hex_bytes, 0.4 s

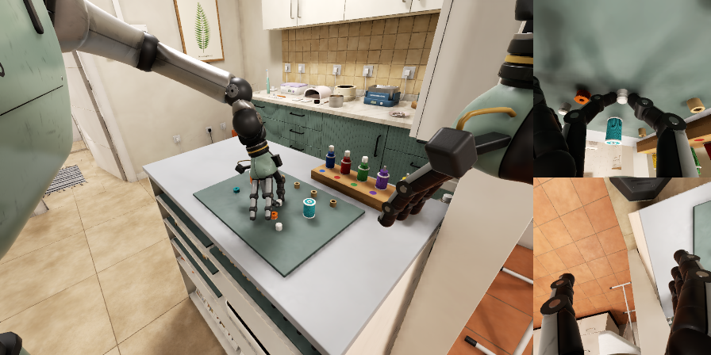R 183 177 161, 0 100 0, -44 0 90, 126, tips 0 -75 145, 23 74 147, 0 74 147, -23 74 147. L 13 394 569, 31 94 -17, 48 0 88, 11, tips 0 16 145, 23 -101 131, 0 -13 146, -23 -97 134. Base. Camera 422, -3 49 87, 100 5 0

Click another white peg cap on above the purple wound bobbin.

8058037FE80080080000080080080080080080080080080080080080063B8E872B7E27FE7AFFFF80082A81B8008578408007B6824800846835800800800
